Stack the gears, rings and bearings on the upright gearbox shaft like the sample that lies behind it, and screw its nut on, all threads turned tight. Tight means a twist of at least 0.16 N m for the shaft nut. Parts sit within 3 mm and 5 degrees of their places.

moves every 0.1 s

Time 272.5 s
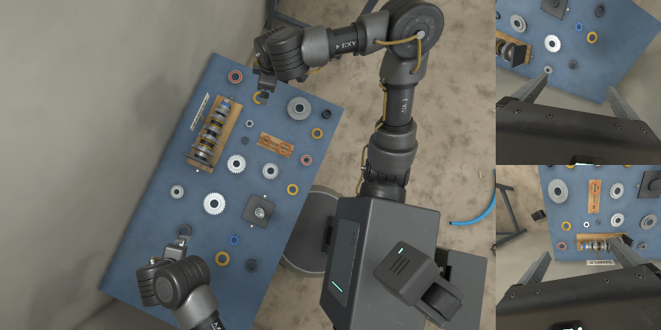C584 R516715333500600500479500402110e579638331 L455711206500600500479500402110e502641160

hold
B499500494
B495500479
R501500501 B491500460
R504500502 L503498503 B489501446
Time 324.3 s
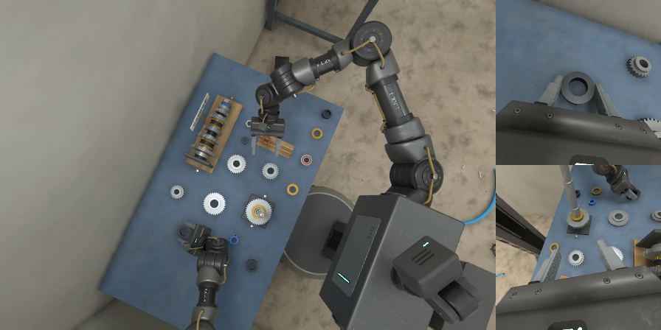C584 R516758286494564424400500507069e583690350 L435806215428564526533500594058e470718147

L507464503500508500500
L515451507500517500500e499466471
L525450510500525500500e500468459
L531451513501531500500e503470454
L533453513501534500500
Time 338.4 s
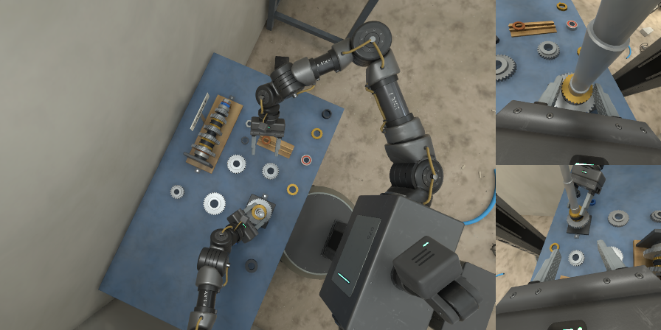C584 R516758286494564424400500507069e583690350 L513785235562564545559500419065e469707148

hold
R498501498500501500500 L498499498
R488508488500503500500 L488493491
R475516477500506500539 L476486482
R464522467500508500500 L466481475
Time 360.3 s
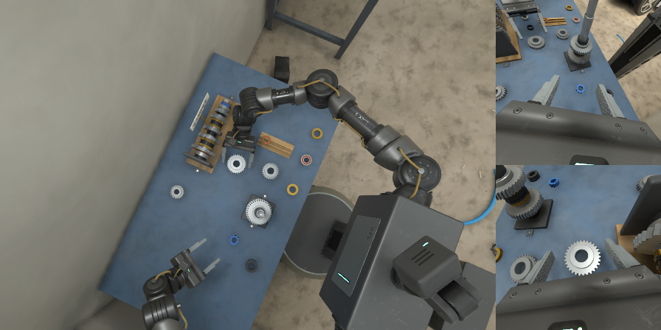C584 R489797282484564425402500521096e561731335 L471758204562564545559500419069e472684126

R499514499
R500522499
R500522499
R500516499
R500508500
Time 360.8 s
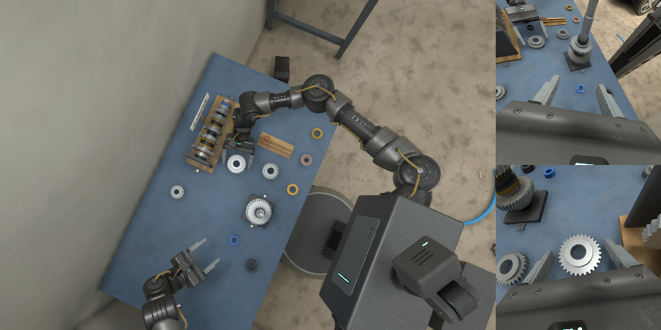C584 R489806281484564425402500521096e559735332 L470759204562564545559500419069e472684126

hold
hold
R501500500500500500468
hold
hold
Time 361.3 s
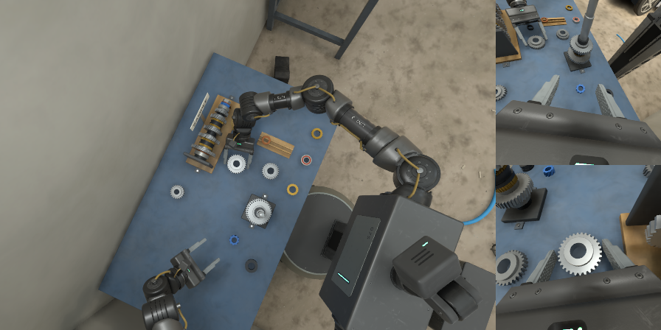C584 R489806281484564425402500521080e560735332 L471759204562564545559500419069e472684126

hold
hold
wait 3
R501483498
R502466495
R503450491500499501500
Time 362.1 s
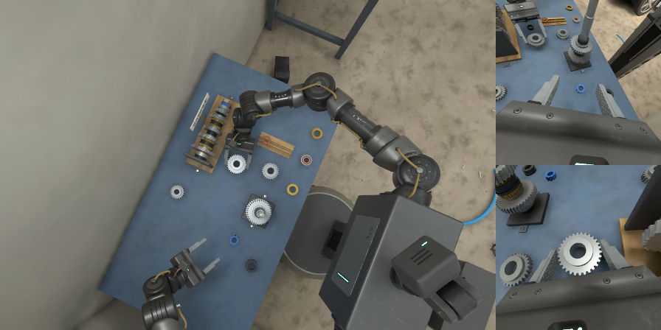C584 R490801281484565425402501522079e561733334 L470759204562564545559499419069e472684126

R506445487500498501500
R508444484500497500500
R509444482499497500500
R509446481499497500500
R509446481
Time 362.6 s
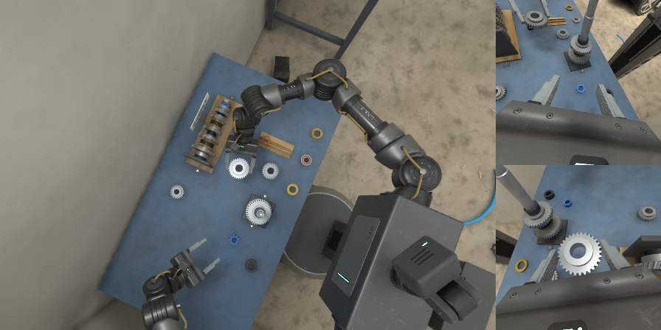C584 R493774273486565425402500518079e564722340 L470759204562564545559499419069e472684126

R510447481499497500500
R510447481499497500500
R509447480500497500500
R509446480500498500500
R510447479500497500500
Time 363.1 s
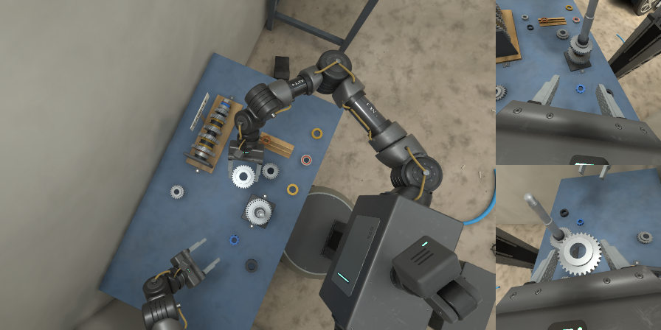C584 R498748263490565425401500514079e563711340 L470759204562564545559499419069e472684126

R511450477499497500500
R515459470499497500500
R518470461
R521486454500498500500
R522500453500498500500
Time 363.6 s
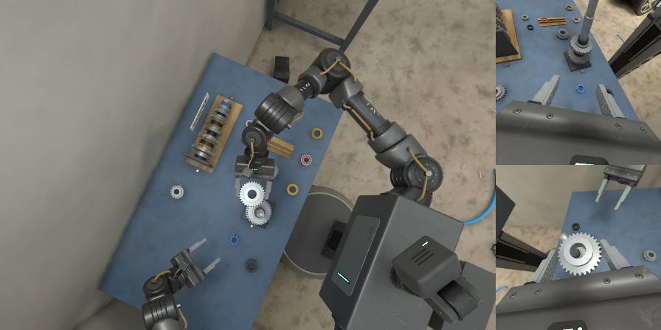C584 R505731247492565424400500510079e558704337 L471759204562564545559500419069e472684126

R520508458499498500500
R516507467
R509504482499499500500
R504500493
hold
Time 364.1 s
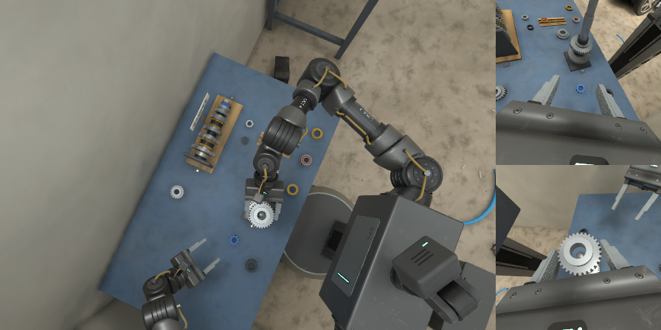C584 R512734233494564424400500508079e553708333 L470759204562564545559500419069e472684126

hold
R500509500
R500521500
R501535500
R501541501
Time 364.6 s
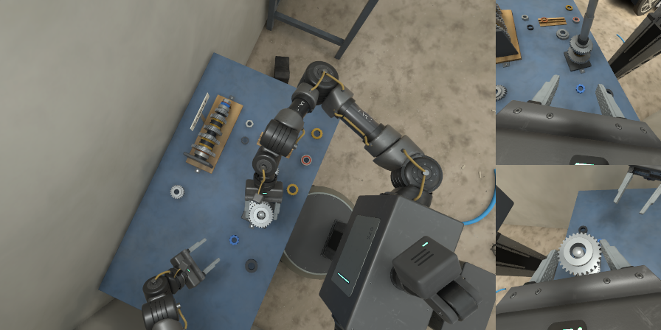C584 R512744233494564424400500507079e553713333 L470759204562564545559500419069e472684126

R501540501
R500532501
R500521500
R501515500
R501517500e503508500
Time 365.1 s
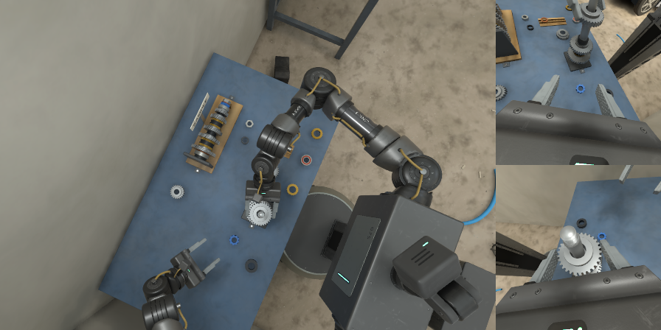C584 R512757233494564424400500507079e555723332 L471758204562564545559500419069e472684126

R500524500e504512500
R500527501
R500527501
R500526500
R500523500
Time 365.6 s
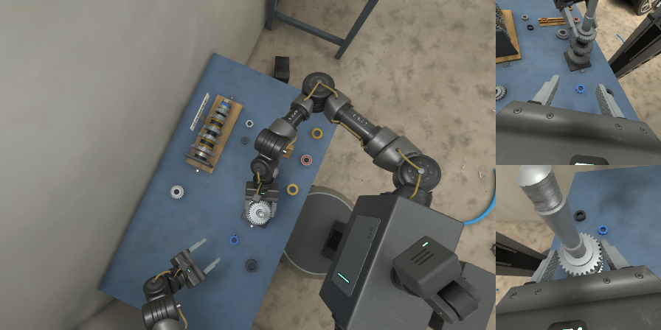C584 R512771233494564424400500507079e557730332 L471759204562564545559500419069e472684126

R501513500
hold
hold
R500500500500500500513
hold
hold
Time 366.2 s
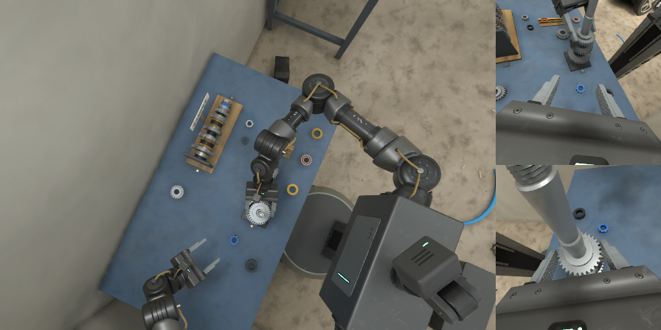C584 R512773233494564424400500508079e558733331 L471758204562564545559500419069e472684126

hold
R501499502
R502494513
R503489525
R507489533
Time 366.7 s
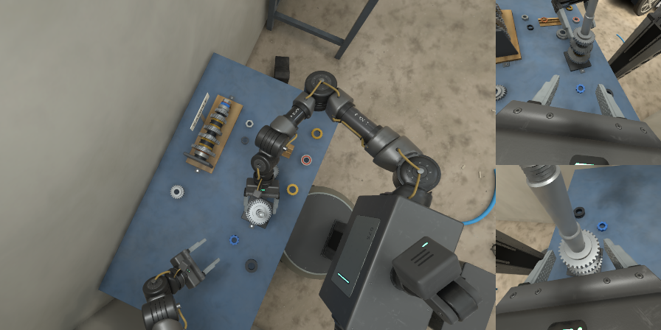C584 R512771237494564424400500508092e560731334 L470759204562564545559500419069e472684126

R513495534500500500472
R525511527
R536527519
R544537513
R545538511
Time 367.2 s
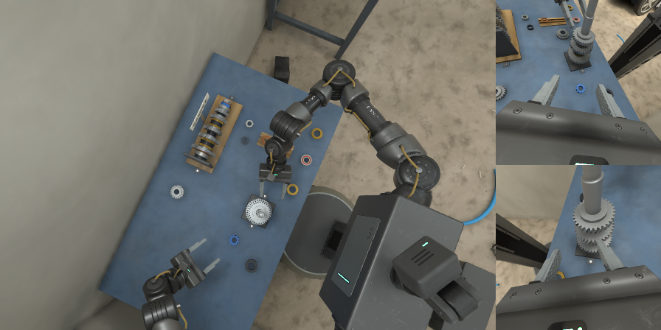C584 R526778250494564424400500508064e577734344 L471759204562564545559500419069e472684126

R546540511
R544539510
R539534509
R532527507
R518515505500501500500
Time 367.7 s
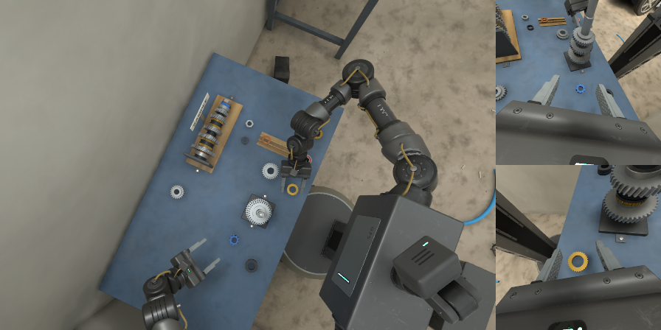C584 R546796254494564424400500508064e596742348 L471758204562564545559500419069e472684126

R507506502
hold
hold
hold
R500509499
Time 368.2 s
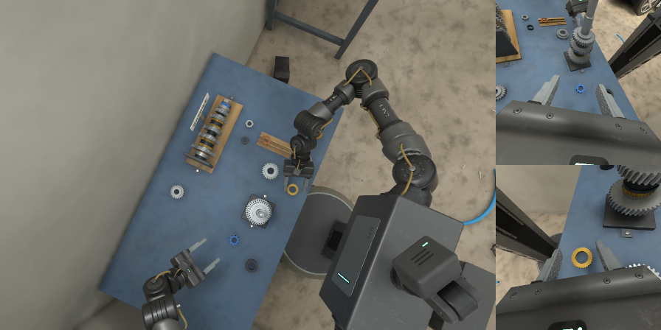C584 R548798255493564424400500509064e598742348 L470759204562564545559500419069e472684126

R499519499
R499524499
R499520500
R500513500
hold
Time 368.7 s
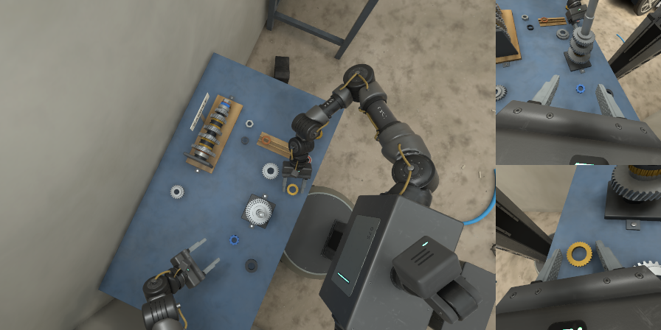C584 R547807255494564424400500508064e598747346 L470759204562564545559500419069e472684126

hold
R500500500500500500468
hold
hold
hold
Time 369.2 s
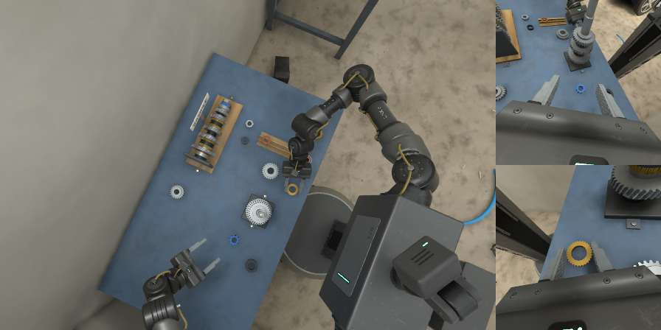C584 R547807255493564423400500508046e598747346 L471759204562564545559500419069e472684126

hold
hold
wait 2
R499482499e495488504
R496464497
R491449495
